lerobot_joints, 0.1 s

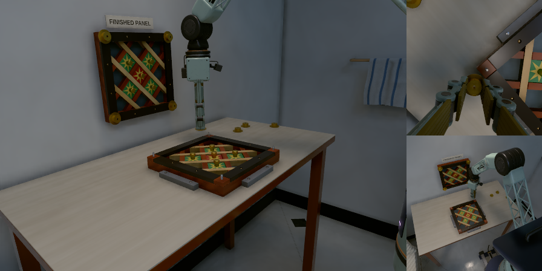R joints -6 38 100 0 41 -34, 807 88 89, 0 0 -100, -66 76 0, 27. Torso joints 23. Base. Camera 92 876 359, 64 -71 -29, -75 -66 -3
{"j1.pos": -6.5, "j2.pos": 38.4, "j3.pos": 100.5, "j4.pos": 0.0, "j5.pos": 41.1, "j6.pos": -34.4, "grip.pos": 15, "t1.pos": 23.0, "forward.pos": 0.0, "left.pos": 0.0, "turn_left.pos": 0.0}

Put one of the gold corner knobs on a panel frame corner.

{"j1.pos": -6.5, "j2.pos": 38.1, "j3.pos": 101.2, "j4.pos": -0.1, "j5.pos": 40.7, "j6.pos": -34.3, "grip.pos": 0, "t1.pos": 23.0, "forward.pos": 0.0, "left.pos": 0.0, "turn_left.pos": 0.0}
